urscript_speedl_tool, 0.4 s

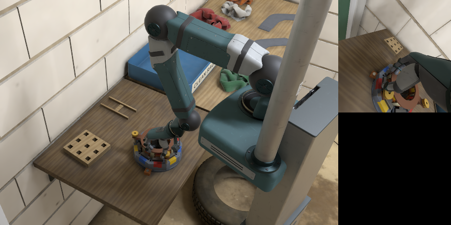R 5 1111 966, 0 100 0, -89 0 45, 40, tips 24 17 125, 24 72 125, 7 72 125. Base. Camera 1214, 3 68 73, 100 -5 0

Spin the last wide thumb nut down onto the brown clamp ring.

speedl(in_tool([-0.052, -0.046, -0.002, 0.00, 0.00, 0.17]), a=5)
rq_move(169)
set_thumb([-0.010, 0.006, 0.000])
set_index([0.000, 0.000, 0.000])
set_middle([0.000, 0.000, 0.000])
set_base([0.000, 0.000, 0.000])
